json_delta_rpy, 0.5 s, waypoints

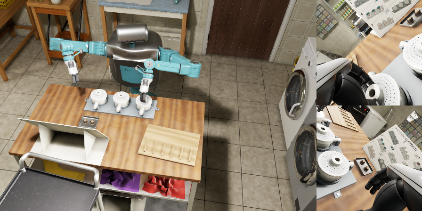R 508 -300 152, 0 0 -100, 90 43 0, 46, tips 15 16 124, 21 77 125, 4 77 125. L 530 144 90, 1 0 -100, -100 3 -1, 27, tips 16 -25 124, 21 -69 126, 4 -67 125. Base. Camera 1863 406 1418, -69 -9 -72, -15 99 2

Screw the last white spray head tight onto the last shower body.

{"right": {"position": {"x": 0.5, "y": -0.1, "z": -0.6}, "thumb": {"thumb_x": 0.2, "thumb_y": 0.4, "thumb_z": -0.4}, "index": {"index_x": 0.1, "index_y": 1.6, "index_z": -0.1}, "middle": {"middle_x": 0.0, "middle_y": 0.3, "middle_z": -0.1}}, "left": {"position": {"x": 0.1, "y": -0.1, "z": -4.1}, "rotation": {"roll": 0.2, "pitch": 0.3, "yaw": -30.0}, "grip": 0.13, "thumb": {"thumb_x": 2.3, "thumb_y": -29.6, "thumb_z": -10.5}, "index": {"index_x": -0.9, "index_y": 22.5, "index_z": -7.5}, "middle": {"middle_x": 0.3, "middle_y": 8.8, "middle_z": -2.9}}, "base": {"forward": 0.2, "left": 0.5, "turn_left": 0.0}}
